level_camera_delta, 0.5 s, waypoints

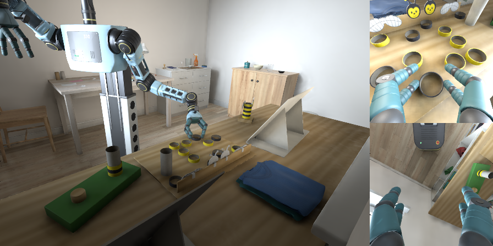R -598 53 713, 0 100 0, 95 0 -32, 112, tips 19 -66 131, 19 66 131, -19 66 131, -19 -66 131. L 73 444 907, 12 61 -78, -99 0 -15, 49, tips 19 33 131, 19 -32 131, -19 -32 131, -19 32 131. Base. Camera 478, 1 39 92, 100 -3 0

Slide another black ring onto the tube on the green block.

R500500500500500500500 L490470490500500500498t500498500i500500501m500502500r500498500
